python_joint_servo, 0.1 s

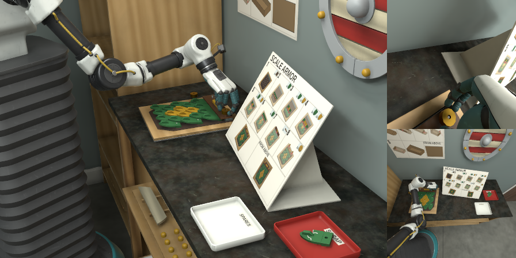R joints 22 22 72 -16 -88 79, 464 -509 49, 0 0 -100, 5 -100 0, 29, tips 14 24 124, 24 69 125, 6 69 125, -10 43 56, -22 42 51. Torso joints 456. Base. Camera -675 -1574 748, 61 66 -44, 72 -69 -4
arm.servo_j([0.376, 0.388, 1.250, -0.276, -1.528, 1.387])
arm.gripper.move(0.029)
arm.move_thumb(0.014, 0.024, 0.124)
arm.move_index(0.024, 0.069, 0.125)
arm.move_middle(0.006, 0.069, 0.125)
arm.move_ring(-0.010, 0.043, 0.056)
arm.move_little(-0.022, 0.042, 0.051)
torso.move(0.456)
base.move(0.000, 0.000, 0.000)

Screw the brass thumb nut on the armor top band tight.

arm.servo_j([0.211, 0.495, 1.445, -0.058, -1.314, 1.022])
arm.gripper.move(0.031)
arm.move_thumb(0.015, 0.023, 0.124)
arm.move_ring(-0.010, 0.042, 0.060)
arm.move_little(-0.021, 0.040, 0.056)
